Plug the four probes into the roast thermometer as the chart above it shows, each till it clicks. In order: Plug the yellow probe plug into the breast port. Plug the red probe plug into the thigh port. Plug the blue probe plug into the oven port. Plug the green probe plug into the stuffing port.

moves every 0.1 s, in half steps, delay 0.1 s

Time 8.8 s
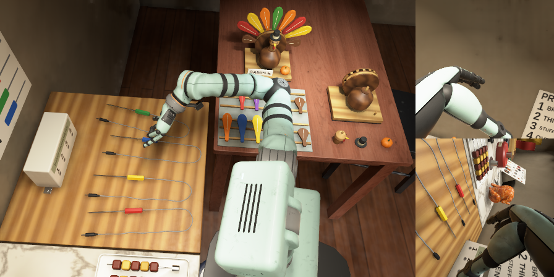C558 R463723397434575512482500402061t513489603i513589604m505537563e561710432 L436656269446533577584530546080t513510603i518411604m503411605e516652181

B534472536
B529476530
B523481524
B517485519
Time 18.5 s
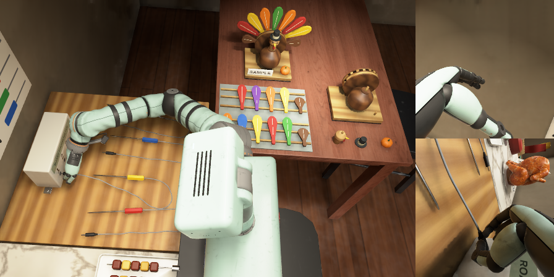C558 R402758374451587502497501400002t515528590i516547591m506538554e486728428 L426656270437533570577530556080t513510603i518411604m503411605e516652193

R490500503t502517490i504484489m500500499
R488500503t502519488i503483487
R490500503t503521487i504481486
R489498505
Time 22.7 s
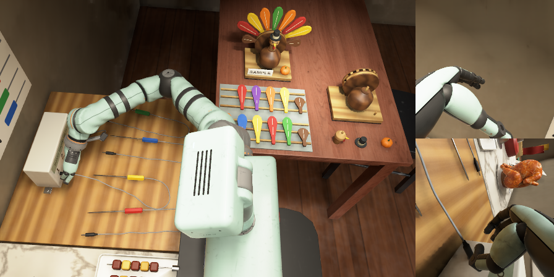C558 R405751370451587502498501400012t515522590i514557591m506536562e485711433 L426656270437533570577530556080t513510603i518411604m503411605e516652193

R546506430499496510500
R551508423500494514500
R552510419498494516500
R552510419498494514500
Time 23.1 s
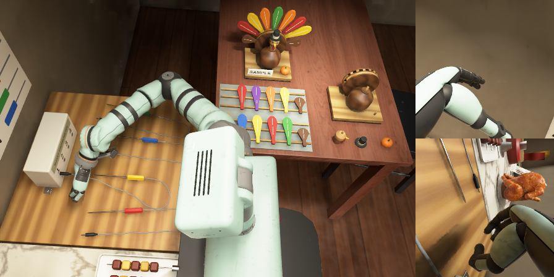C558 R414754354443582500501501400012t515522590i514557591m506536562e485715432 L426656270437533570577530556080t513510603i518411604m503411605e516652193

R552510419500494514500
R549508423500494514500
R544506432498494512500
R537506443499496510500
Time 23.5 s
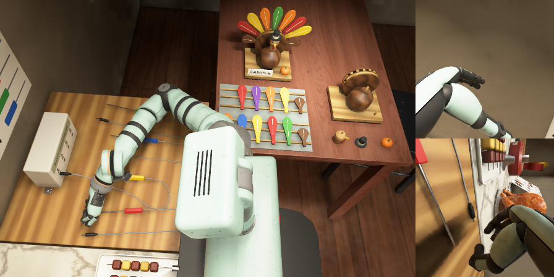C558 R425756337435576497505500400012t515522590i514557591m506536562e482726426 L426656270437533570577530556080t513510603i518411604m503411605e516652193

R531506456499498506500
R522502467499498504500
R512500482
R505498495
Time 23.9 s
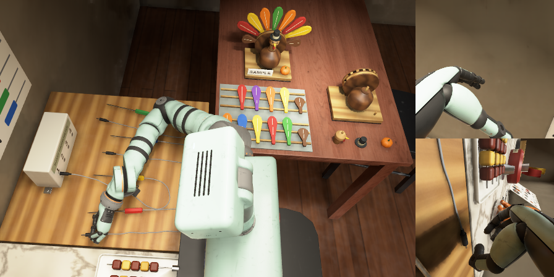C558 R430757328432573495507500400012t515522590i514557591m506536562e481732421 L426656270437533570577530556080t513510603i518411604m503411605e516652193

hold
hold
R492514501502500486500
R484528500503500473500
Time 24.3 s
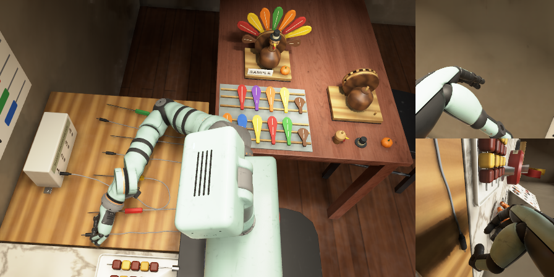C558 R430759328435576496507500400012t515522590i514557591m506536562e480731420 L426656270437533570577530556080t513510603i518411604m503411605e516652193

R482530500502500471500
R486528502501500476500
R494524501500500486500
R500518500
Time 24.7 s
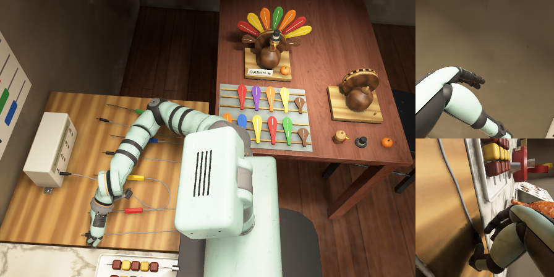C558 R427766328449586497507500400012t514522590i514557591m506536562e476728418 L426656270437533570577530556080t513510603i518411604m503411605e516652193

R502510502
hold
Ri500500501
hold
Rt501502501i500498501
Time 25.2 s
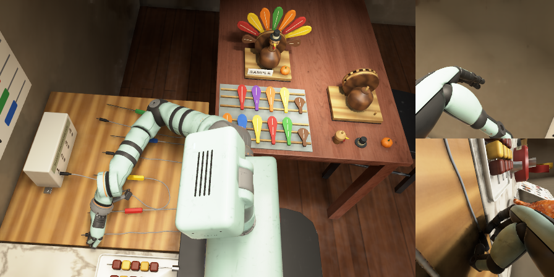C558 R427767328449586496507500400012t514522590i514557591m506536562e476729418 L426656270437533570577530556080t513510603i518411604m503411605e516652193

Rt501505501i501496501
hold
Ri501495500
Ri500495500
Ri500495500
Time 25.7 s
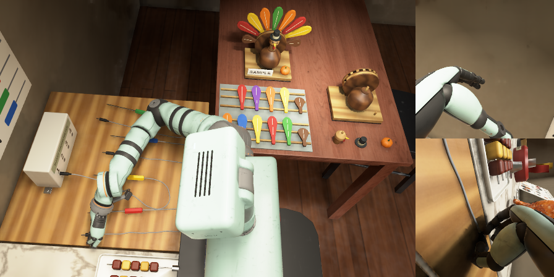C558 R427767327449586496507500400006t514526591i515553591m506536562e476729418 L426656270437533570577530556080t513510603i518411604m503411605e516651193

Rt500496500i500496501
Ri500496501
Ri500496500
Ri500495500
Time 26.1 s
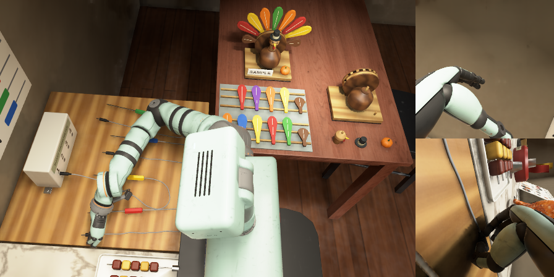C558 R427767327449586496507500400006t514524590i515549591m506536562e476729418 L426656270437533570577530556080t513510603i518411604m503411605e516651193

hold
Ri500496501
Ri500496501
Rt501500500i500500501
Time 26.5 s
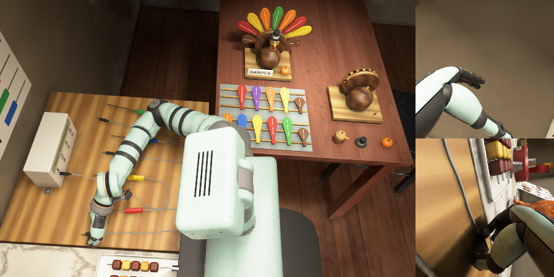C558 R427767327449586496507500400005t514523590i516545591m506536562e476729418 L426656270437533570577530556080t513510603i518411604m503411605e516651193

Rt501504499i501498499m500500499
Rt501507497i501496497m500500497
R502500502t501508497i501494497
R502486504m500500497
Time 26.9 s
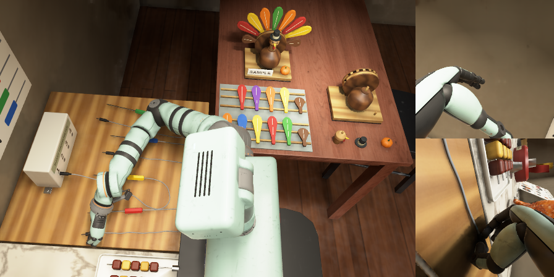C558 R427767327449586496507500400003t515526590i516545590m506536560e476729418 L426656270437533570577530556080t513510603i518411604m503411605e516651193

R501470506i501493497m500500497
R496454517t500504498i501494497
R492446533t500501499i501496498m500500497
R487444554500502500500
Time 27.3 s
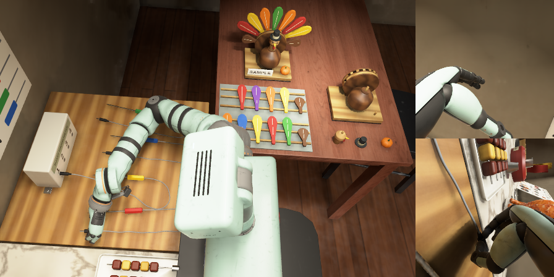C558 R426760330449586497507500400002t515526590i516545591m506537557e476722422 L426656270437533570577530556080t513510603i518411604m503411605e516652193

R483444573500504498500t500502499m500500498
R478444585500506498500t500503499i501495498m500501498
R477448592500508498500i501495497
R476464596500508498500t500504498i501494496m500501498
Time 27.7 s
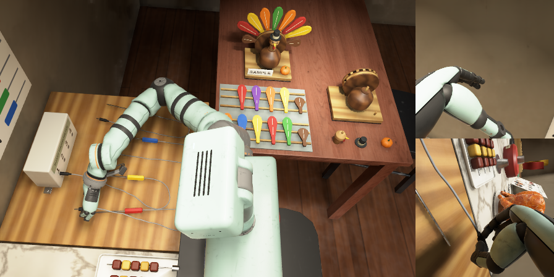C558 R422748347449586498504500400002t515526590i516545592m506537554e483710432 L426656270437533570577530556080t513510603i518411604m503411605e516652193

R474486598502506498500t500505498i501493496
R472514596502506498500i500494497
R475534592500506498500t500504498i500495497
R478540585500506498500t500502499i500497498
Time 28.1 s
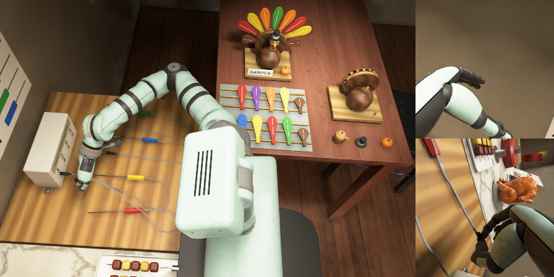C558 R416748368451587500499500400003t514526591i516545592m506538553e492707438 L426656270437533570577530556080t513510603i518411604m503411605e516652193

R479538575m500500501
R477532561
R478524549
R475514529
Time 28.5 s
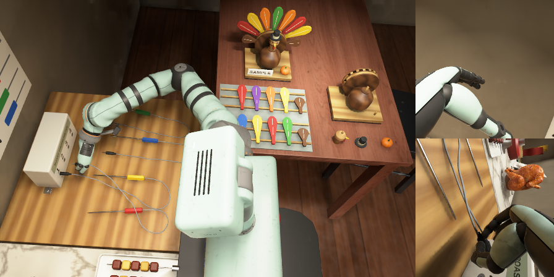C558 R410757383452587501497499400003t514526591i516545592m506538554e494711439 L426656270437533570577530556080t513510603i518411604m503411605e516652193

R476506515m500500501
R486500504
R498496500
R502496500
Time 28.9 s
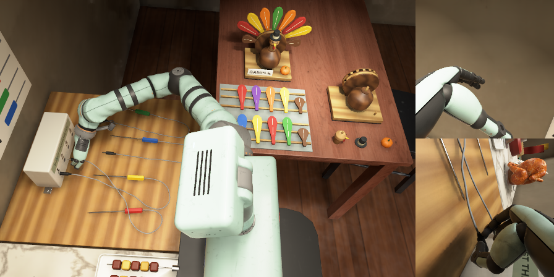C558 R406758387452588501497500400003t514526591i516545592m506538554e492712437 L426656270437533570577530556080t513510603i518411604m503411605e516652193

hold
hold
R500496496500502498500
R495496495502504498500
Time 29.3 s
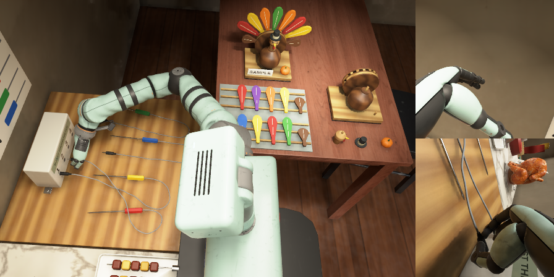C558 R406758387452588502497500400003t514526591i516545592m506538555e492712437 L426656270437533570577530556080t513510603i518411604m503411605e516652193

R494496497
R492496497500500500500
R492496499
R494496501
